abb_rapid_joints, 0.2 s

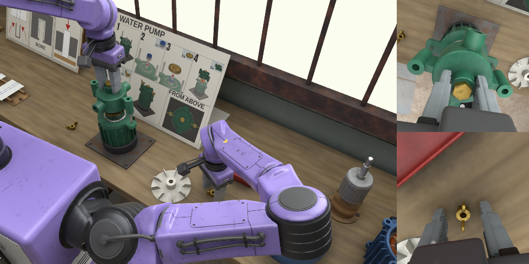R joints 131 66 34 127 70 79 -118, 397 -276 20, 0 0 -100, -53 -85 0, 44. L joints 143 23 56 103 -17 -91 86, 436 61 232, -1 0 -100, 0 -100 0, 31. Torso joints 675. Base. Camera -149 -490 863, 62 30 -72, 46 -89 2
T_ROB_R: MoveAbsJ [131.2,65.9,33.8,127.2,70.2,78.7,-117.7], vmax, fine, tool0;
T_ROB_R: g_MoveTo 44.3;
T_ROB_L: MoveAbsJ [142.9,22.6,56.2,102.8,-16.5,-90.7,86.1], vmax, fine, tool0;
T_ROB_L: g_MoveTo 31.2;
Set_torso [675.3];
Set_base [0.0,0.0,0.0];

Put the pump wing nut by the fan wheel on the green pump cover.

T_ROB_R: MoveAbsJ [130.1,65.8,33.6,127.0,69.7,77.6,-116.6], vmax, fine, tool0;
T_ROB_R: g_MoveTo 4.3;
T_ROB_L: MoveAbsJ [140.1,22.9,55.7,105.2,-21.3,-86.4,86.2], vmax, fine, tool0;
T_ROB_L: g_MoveTo 21.2;
Set_torso [676.1];
